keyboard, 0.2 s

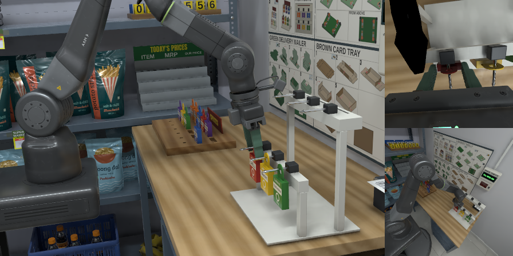R 133 365 1096, 16 99 4, 19 1 -98, 48. Base. Camera 504, -1 27 96, 100 6 0

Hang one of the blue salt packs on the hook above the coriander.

> a1 r10 s1
